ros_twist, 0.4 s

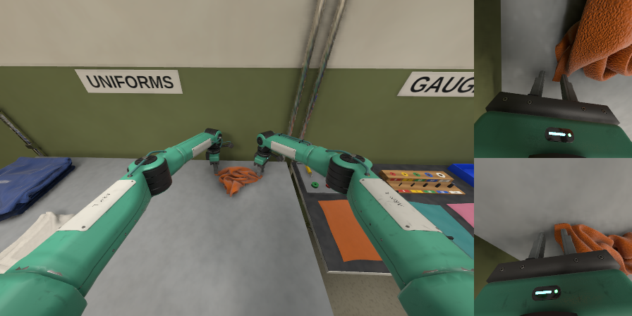R 759 -130 818, -7 5 -100, -83 55 9, 33. L 780 118 817, -10 -1 -99, -99 -10 10, 32. Base. Head 0 40. Camera 143 0 1442, 76 0 -65, 0 -100 0

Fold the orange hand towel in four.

right_twist: {linear: {x: 0.000, y: 0.000, z: 0.000}, angular: {x: 0.00, y: 0.00, z: 0.00}}
right_gripper: {position: 0.033}
left_twist: {linear: {x: -0.004, y: 0.001, z: 0.002}, angular: {x: 0.00, y: 0.00, z: 0.00}}
left_gripper: {position: 0.032}
cmd_vel: {linear: {x: 0.000, y: 0.000}, angular: {z: 0.000}}
head: {pan: 0.00, tilt: 0.00}
